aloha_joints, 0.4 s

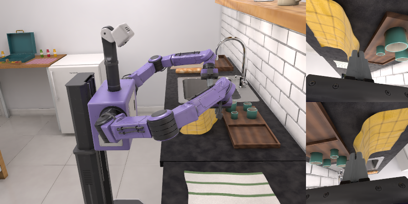R joints 112 38 81 88 -24 -77 -24, 542 -38 135, 1 65 -76, -100 1 0, 2. L joints 118 58 73 83 -10 -99 -37, 544 242 135, 0 -64 -77, 100 -1 0, 2. Torso joints 620. Base. Camera 341 -1221 680, -8 92 -38, 100 6 -5
[2.057, 1.020, 1.269, 1.444, -0.172, -1.726, -0.640, 0.02, 1.959, 0.668, 1.410, 1.529, -0.412, -1.349, -0.415, 0.02, 0.620, 0.000, 0.000, 0.000]

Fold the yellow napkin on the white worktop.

[2.087, 1.087, 1.268, 1.559, -0.234, -1.715, -0.653, 0.00, 1.996, 0.701, 1.394, 1.636, -0.473, -1.321, -0.392, 0.00, 0.620, 0.000, 0.000, 0.000]
